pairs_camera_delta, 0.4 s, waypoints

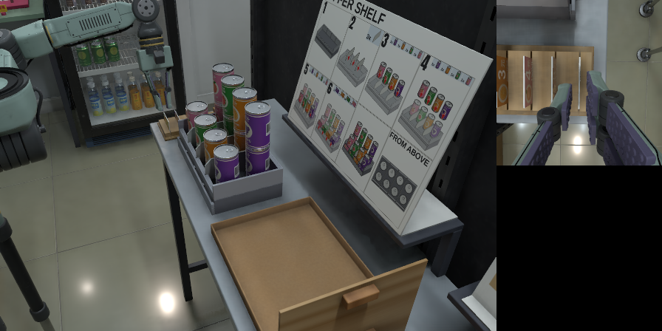R -232 -171 1210, 13 94 32, -92 23 -30, 14. Base. Camera 655, -1 -81 -59

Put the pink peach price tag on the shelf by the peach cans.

position x=+52 y=-26 z=+8 rotation rx=+0.4 ry=+0.3 rz=+0.3 | base forward=+0 left=+0 turn_left=+0.0
